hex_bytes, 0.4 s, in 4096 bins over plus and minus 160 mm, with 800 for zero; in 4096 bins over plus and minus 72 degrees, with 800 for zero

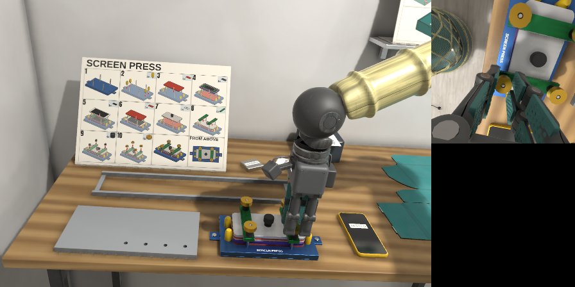R 189 448 559, 0 100 -1, 6 1 100, 22. Base. Camera 533, 3 46 89, 100 -7 0

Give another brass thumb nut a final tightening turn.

8008008067FE8007A0E87800800800
